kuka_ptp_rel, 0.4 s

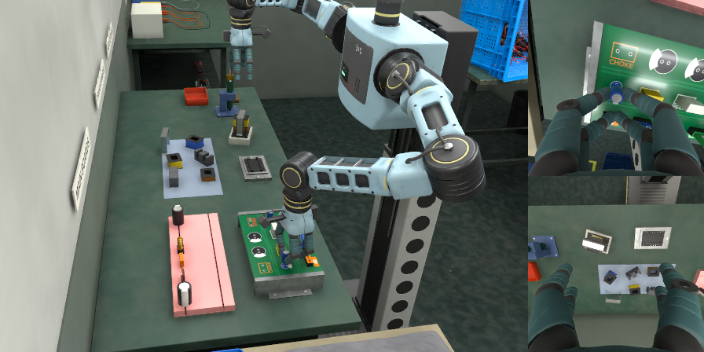R joints 116 85 -104 127 -81 98 133, 361 -322 277, 0 0 -100, 0 100 0, 112, tips 19 -66 131, 19 66 131, -19 66 131, -19 -66 131. L joints 32 83 -59 128 -112 73 -32, 331 318 70, 0 0 -100, 21 -98 0, 9, tips 19 14 130, 19 -12 130, -19 -6 129, -19 4 129. Torso joints 745. Base. Camera 596 1181 826, -18 -83 -52, -98 19 4

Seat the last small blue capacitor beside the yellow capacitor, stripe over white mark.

L: PTP_REL {A1 -0.54, A2 -0.02, A3 -0.44, A4 0.02, A5 -1.20, A6 -0.77, A7 0.43}
L: GRIP(0.0)
L: SET_index({index_x 0.0, index_y 0.6, index_z -1.3})
